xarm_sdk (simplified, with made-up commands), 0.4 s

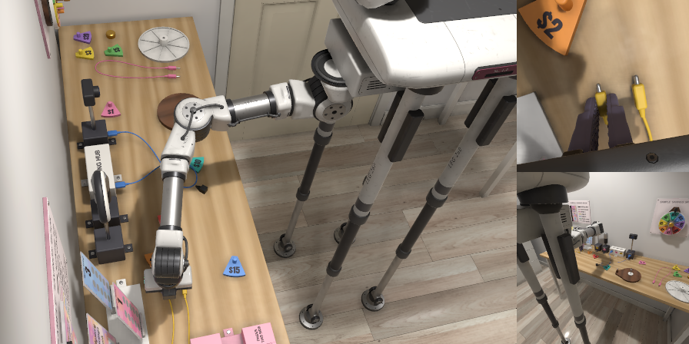R 721 293 16, -3 -17 -99, -99 13 1, 11. Camera 837 941 1408, -26 -55 -79, -95 28 11
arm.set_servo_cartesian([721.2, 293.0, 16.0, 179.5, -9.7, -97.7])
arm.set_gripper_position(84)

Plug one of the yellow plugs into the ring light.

arm.set_servo_cartesian([699.4, 274.3, 52.7, 179.6, -10.1, -78.4])
arm.set_gripper_position(0)
